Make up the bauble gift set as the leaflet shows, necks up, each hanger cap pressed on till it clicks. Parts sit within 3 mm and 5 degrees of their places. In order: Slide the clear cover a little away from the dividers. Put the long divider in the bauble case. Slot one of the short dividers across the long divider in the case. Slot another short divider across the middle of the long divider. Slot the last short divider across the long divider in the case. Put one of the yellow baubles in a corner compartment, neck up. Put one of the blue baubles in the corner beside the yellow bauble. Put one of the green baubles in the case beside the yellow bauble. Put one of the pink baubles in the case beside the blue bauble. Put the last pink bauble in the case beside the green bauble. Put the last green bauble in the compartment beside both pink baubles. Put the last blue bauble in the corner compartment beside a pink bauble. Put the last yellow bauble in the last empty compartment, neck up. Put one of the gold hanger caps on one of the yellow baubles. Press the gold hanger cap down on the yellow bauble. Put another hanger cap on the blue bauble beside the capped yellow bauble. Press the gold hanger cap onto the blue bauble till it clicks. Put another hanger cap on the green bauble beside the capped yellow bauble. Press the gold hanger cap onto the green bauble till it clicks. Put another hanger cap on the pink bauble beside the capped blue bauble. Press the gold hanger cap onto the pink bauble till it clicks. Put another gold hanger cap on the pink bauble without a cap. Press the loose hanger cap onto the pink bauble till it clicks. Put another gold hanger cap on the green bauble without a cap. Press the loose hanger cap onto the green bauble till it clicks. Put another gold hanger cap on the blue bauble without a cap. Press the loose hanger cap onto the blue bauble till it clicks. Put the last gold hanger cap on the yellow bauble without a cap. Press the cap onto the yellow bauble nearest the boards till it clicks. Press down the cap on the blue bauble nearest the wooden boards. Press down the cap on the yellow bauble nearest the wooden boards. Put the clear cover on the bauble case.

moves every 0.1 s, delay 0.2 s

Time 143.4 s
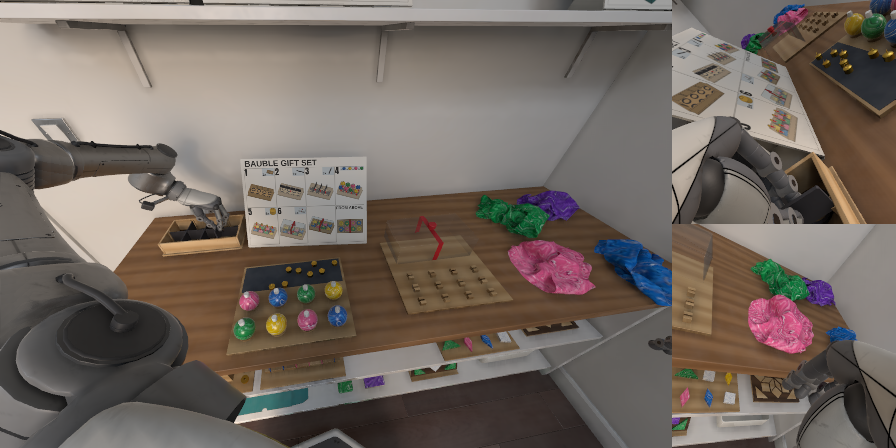C540 R636604277500600500546500589104t509490633i525612635m506613635r489613631e641525173 L397625396509600503402509482000t517457634i526444635m507443635r489454560e374536319 E527540

L500504500499500500500t499485495
L500508500t499484494
L500513500t499484494
L500516500t499484494
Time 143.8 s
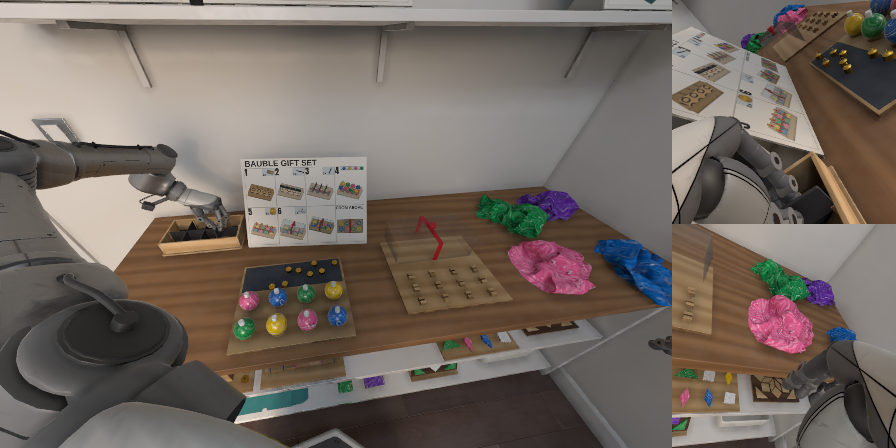C540 R636604277500600500546500589104t509490633i525612635m506613635r489613631e641525173 L397626396509600503402509482000t517458634i526444635m507443635r489454560e375537319 E527540

L500516499t499485494
L500512499t498485494
Lt498485494
Lt498485494
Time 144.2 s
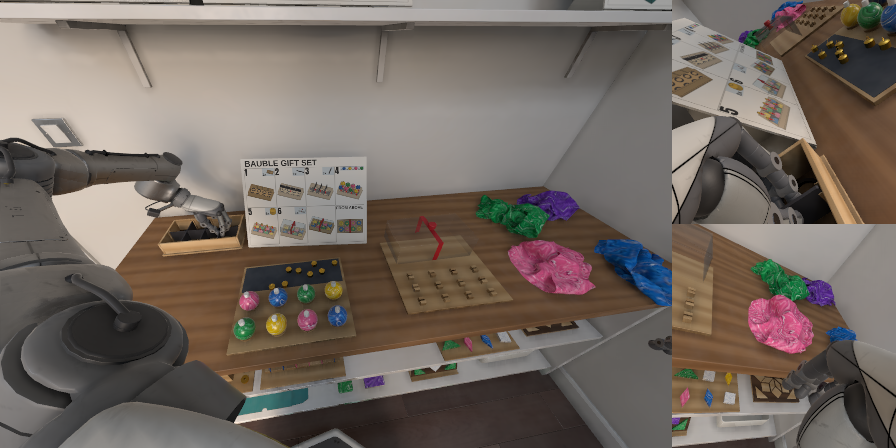C540 R636604277500600500546500589104t509490633i525612635m506613635r489613631e641525173 L397634396509600502402509482000t517457634i526444635m507442635r489454560e376541322 E527540

L500501499t498485495
Lt498485495
Lt499492497i499505498m500503498
Lt500500499i500500501m500501500
Lt500501500i500499500m500499500
hold
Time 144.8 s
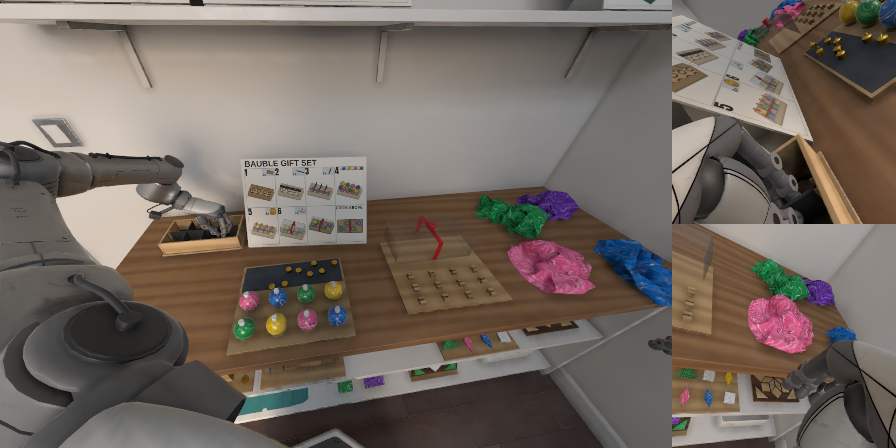C540 R636605277500600500546500589104t509490633i525612635m506613635r489613631e641525174 L397634397509600502402509482000t517458634i526444635m507442635r489454560e376541322 E527540

Lt500501500i500499499m500499500
Li500499500m500499500
Lt499505500i500494500m500494500r500500501
Lt499506500i499492500m500493500r500502505
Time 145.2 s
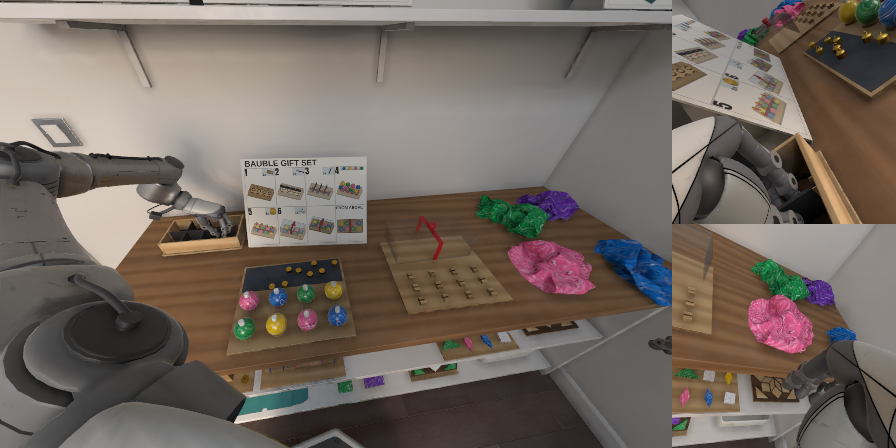C540 R636604277500600500546500589104t509490633i525612635m506613635r489613631e641525173 L397635396509600502402509482002t517460634i526442635m507441635r489454560e376541322 E527540

Lr500501506
Lt500502500r500501506
L501494499r500501506
L501485499
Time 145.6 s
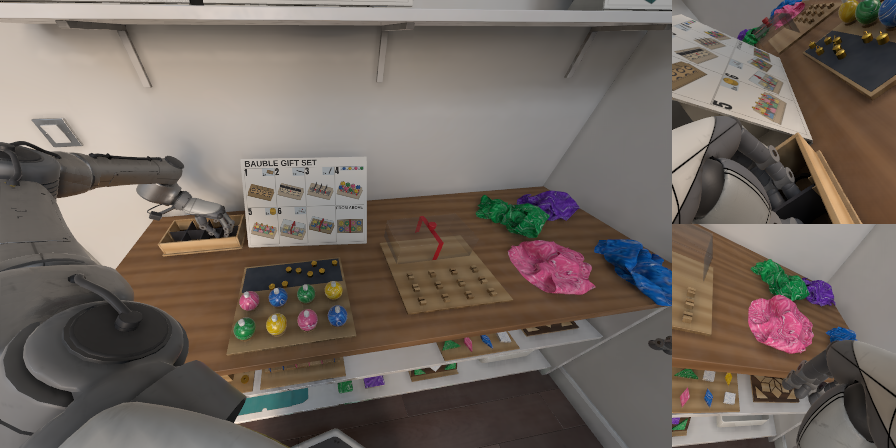C540 R636604277500600500546500589104t509490633i525612635m506613635r489613631e641525173 L397635396509600502402509482015t516465634i525434635m507434635r489455565e376541322 E527540

L500475499500500501500r500501503
L500467499500500502500
L501460499499500503500r500500501
L502454499498500504500
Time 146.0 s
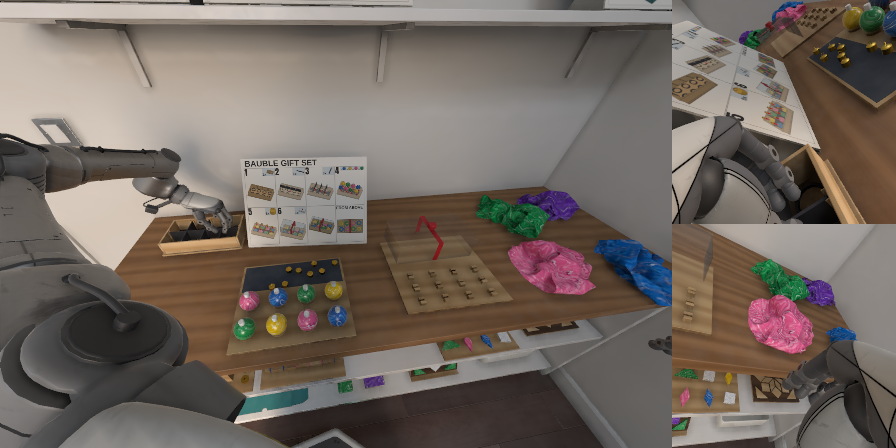C540 R636604277500600500546500589104t509490633i525612635m506613635r489613631e641525173 L397627396508600502402508482015t516465634i525434635m507434635r489456570e375538320 E527540

L501457499498500505500
L501467499499500504500
L500480499
L500492499500500501500
